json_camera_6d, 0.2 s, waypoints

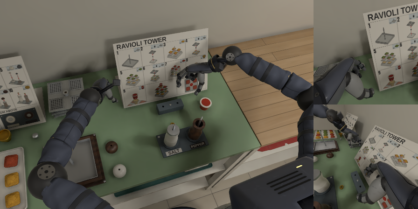R 131 -69 1064, -28 79 54, -87 -45 20, 64, tips 15 7 124, 24 86 125, 7 86 125, -10 40 66, -21 40 60. L -187 -47 1081, 35 33 88, 39 80 -45, 39, tips 14 -9 124, 15 -83 125, 6 -44 74, -10 -40 66, -21 -39 59. Base. Camera 1015, 7 -52 -85
{"right": {"position": [0.131, -0.069, 1.064], "rotation": [-0.402, 0.411, -0.818, -0.871, -0.447, 0.203], "gripper": 0.064, "thumb": [0.015, 0.007, 0.124], "index": [0.024, 0.086, 0.125], "middle": [0.007, 0.086, 0.125], "ring": [-0.010, 0.040, 0.066], "little": [-0.021, 0.040, 0.060]}, "left": {"position": [-0.187, -0.047, 1.081], "rotation": [0.853, -0.499, -0.155, 0.386, 0.802, -0.455], "gripper": 0.039, "thumb": [0.014, -0.009, 0.124], "index": [0.015, -0.083, 0.125], "middle": [0.006, -0.044, 0.074], "ring": [-0.010, -0.040, 0.066], "little": [-0.021, -0.039, 0.059]}, "base": [0.000, 0.000, 0.000]}

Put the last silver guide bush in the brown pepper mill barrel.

{"right": {"position": [0.131, -0.069, 1.065], "rotation": [-0.401, 0.412, -0.818, -0.871, -0.448, 0.202], "gripper": 0.064, "thumb": [0.015, 0.007, 0.124], "index": [0.023, 0.086, 0.125], "middle": [0.007, 0.086, 0.125], "ring": [-0.010, 0.040, 0.066], "little": [-0.022, 0.040, 0.059]}, "left": {"position": [-0.202, -0.059, 1.097], "rotation": [0.789, -0.607, -0.094, 0.525, 0.746, -0.410], "gripper": 0.039, "thumb": [0.014, -0.009, 0.124], "index": [0.015, -0.084, 0.125], "middle": [0.006, -0.044, 0.074], "ring": [-0.010, -0.040, 0.066], "little": [-0.022, -0.039, 0.059]}, "base": [0.000, 0.000, 0.000]}
